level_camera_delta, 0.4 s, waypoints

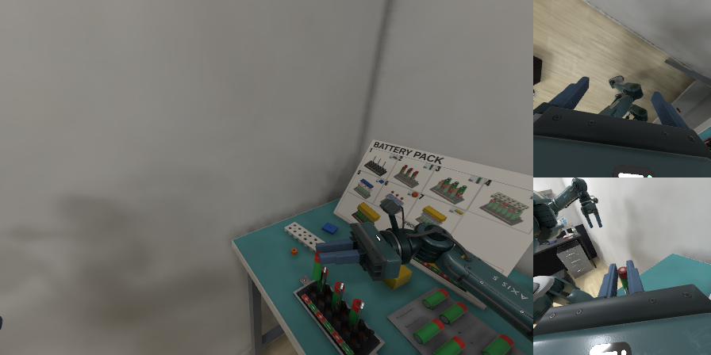R 115 310 307, -99 12 -2, -1 2 100, 17. L -428 304 129, 0 100 0, 69 0 72, 110. Base. Head 14 25. Camera 444, 0 42 91, 100 0 0

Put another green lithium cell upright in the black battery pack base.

R500540500500500498492 L500501500 B500500500
